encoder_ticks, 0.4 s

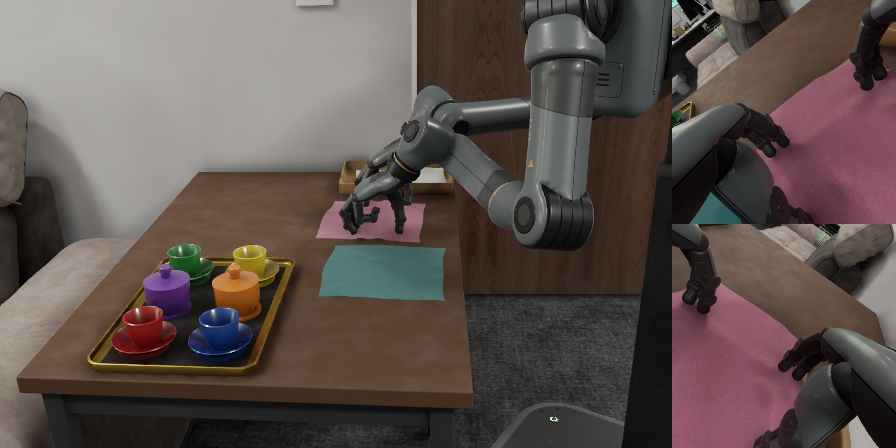R joints 22 25 -56 103 15 -60 39, 496 37 18, -6 9 -99, 87 50 -1, 72, tips 17 2 124, 28 90 125, 6 92 124, -13 40 67. L joints -14 26 -36 122 -18 -74 67, 429 174 17, 3 -10 -99, -92 -40 1, 72, tips 17 -2 123, 28 -91 124, 6 -91 124, -13 -40 67. Torso joints 660. Base. Camera -338 1290 584, 57 -73 -38, -80 -60 -4
2301,2334,1410,3223,2224,1369,2493,72,17,2,124,28,90,125,6,92,124,-13,40,67,1890,2340,1644,3433,1846,1208,2810,72,17,-2,123,28,-91,124,6,-91,124,-13,-40,67,660,0,0,2048

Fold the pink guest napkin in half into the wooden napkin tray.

2303,2334,1410,3219,2232,1366,2491,51,17,14,124,27,79,125,6,80,125,-13,40,66,1891,2339,1644,3430,1852,1208,2808,49,17,-16,123,27,-78,124,6,-79,124,-13,-41,66,659,0,0,2048
